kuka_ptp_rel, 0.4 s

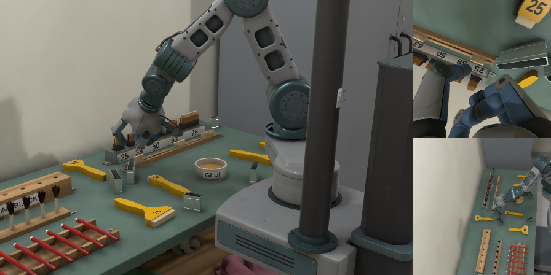R joints 43 -85 18 126 33 12 -33, 588 8 89, 59 -20 -79, 45 88 12, 48, tips 0 -39 161, -15 0 128, 0 28 158, 23 0 97. Torso joints 567. Base. Camera -535 1012 615, 62 -72 -33, -75 -66 2

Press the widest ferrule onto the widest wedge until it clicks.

PTP_REL {A1 -8.47, A2 6.48, A3 5.06, A4 -10.39, A5 -1.34, A6 20.76, A7 9.57}
GRIP(48.3)
